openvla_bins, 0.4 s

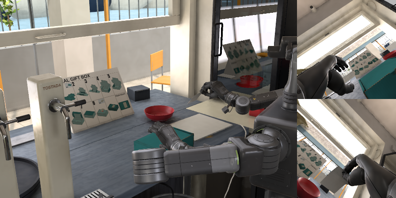R 282 -38 1783, -63 12 77, -35 -93 -14, 0, tips 16 43 123, 22 53 125, 7 52 125, -11 45 119, -27 50 110. L 44 156 1404, -45 25 85, 28 95 -14, 53, tips 15 -13 124, 21 -81 125, 4 -81 125, -12 -81 122, -28 -83 109. Base. Camera 729, -2 -95 -31

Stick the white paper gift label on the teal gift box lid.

128 128 131 128 128 128 0 128 128 128 128 128 128 128 128 128 128 128 128 128 128 128 128 128 130 128 128 128 141 128 128 128 128 128 128 128 128 128 128 128 128 128 128 128 128 129 127
